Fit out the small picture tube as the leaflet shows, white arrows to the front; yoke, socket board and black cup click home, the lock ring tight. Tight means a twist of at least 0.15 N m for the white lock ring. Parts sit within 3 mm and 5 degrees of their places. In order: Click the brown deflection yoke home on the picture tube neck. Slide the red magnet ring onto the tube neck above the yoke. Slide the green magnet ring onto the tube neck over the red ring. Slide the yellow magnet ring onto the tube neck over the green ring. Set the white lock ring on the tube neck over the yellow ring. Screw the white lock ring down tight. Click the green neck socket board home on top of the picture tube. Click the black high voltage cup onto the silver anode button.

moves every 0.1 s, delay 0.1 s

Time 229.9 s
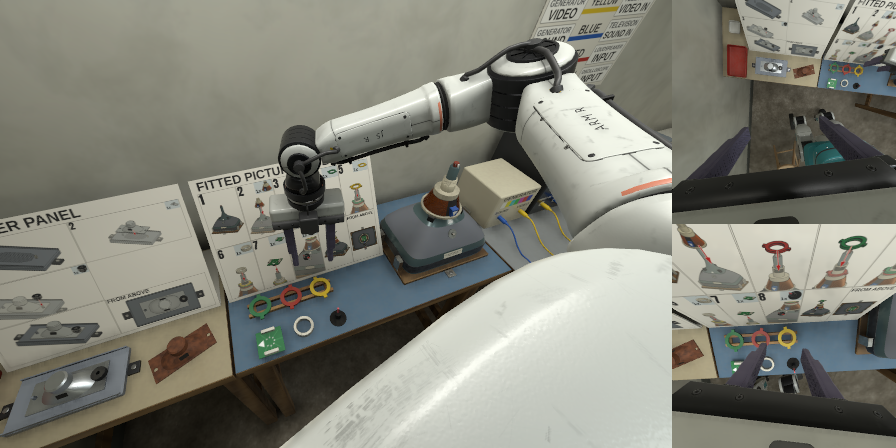C546 R488624337501600500599499516064e558531337 L413520253500600500581500559128e402483185 E464546

R468535485500499501500e463518499
R479537491
R491538496
R498529499
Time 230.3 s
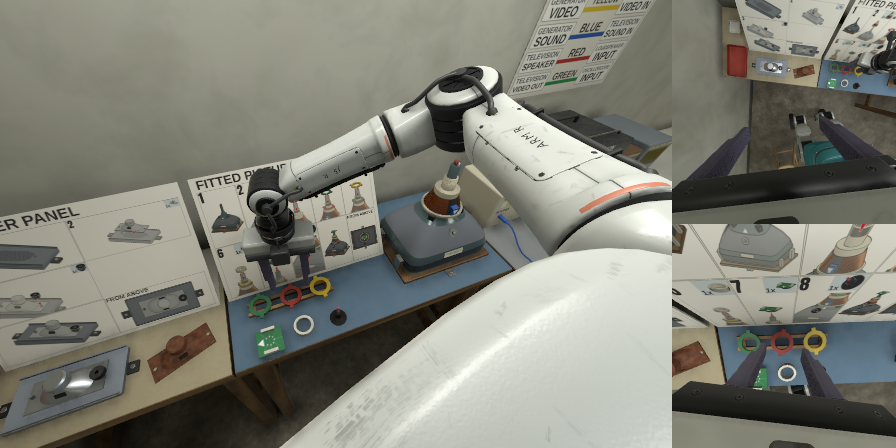C546 R479638333501600500599499517064e547537336 L413519253500600500581499559128e402483185 E464546

R500517500
R500507501
hold
hold
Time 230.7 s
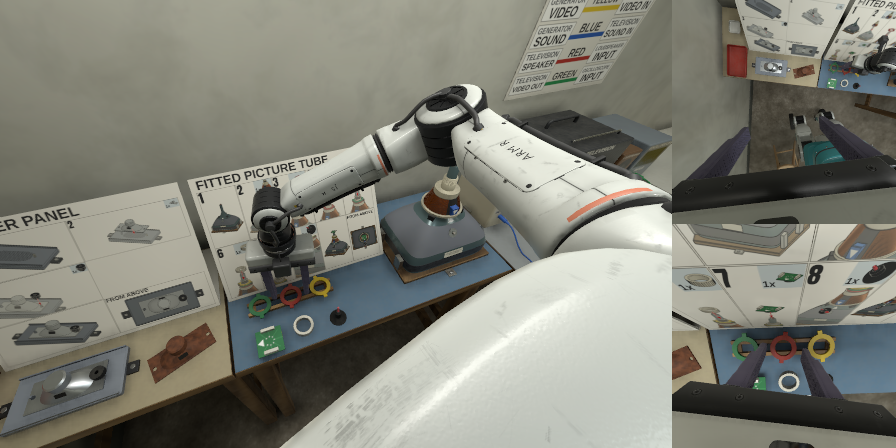C546 R478645333500600500599500517064e544542336 L413519253500600500581500558128e402483185 E464546

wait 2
R500506500
R499512501
R499512500
R499508500
